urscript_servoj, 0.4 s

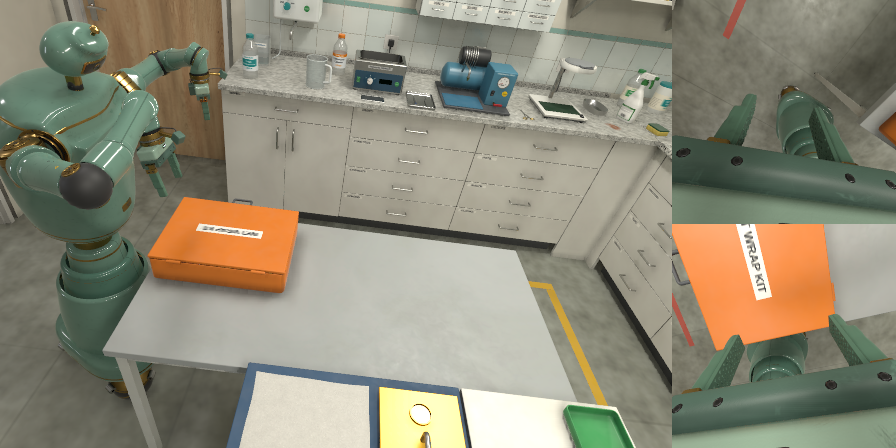R joints 117 39 -80 133 -124 125 52, 377 -138 271, 25 -5 -97, -1 -100 5, 96. L joints 141 95 -106 137 154 -137 -65, 316 389 241, 8 3 -100, 34 -94 0, 61. Torso joints 273. Base. Camera 818 -1093 941, 2 79 -62, 99 6 11
servoj([2.0424, 0.6740, -1.3889, 2.3244, -2.1635, 2.1759, 0.9017]) # right
rq_move(33) # right
servoj([2.4687, 1.6540, -1.8509, 2.3905, 2.6802, -2.3843, -1.1260]) # left
rq_move(114) # left
set_torso([0.273])
set_base([0.000, 0.000, 0.0000])

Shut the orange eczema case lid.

servoj([2.0839, 0.9473, -1.3496, 2.3930, -2.0677, 2.1901, 0.7084]) # right
rq_move(17) # right
servoj([2.4685, 1.6533, -1.8506, 2.3912, 2.6806, -2.3855, -1.1242]) # left
set_base([0.000, 0.000, -0.0001])
